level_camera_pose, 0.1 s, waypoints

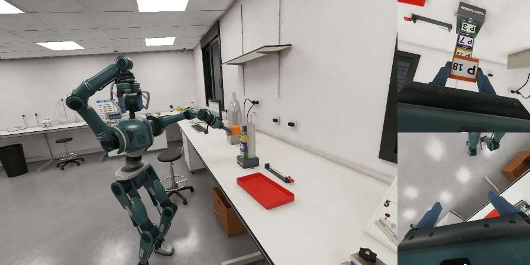R -331 71 901, 0 100 0, 38 0 93, 110. L 168 294 1184, 78 60 18, -23 0 97, 56. Base. Camera 1463, -2 24 97, 100 9 0
R417518475500600500538500593110 L542573546578560518477500597056 B500500500

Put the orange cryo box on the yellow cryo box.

L546573547578560518478500597044
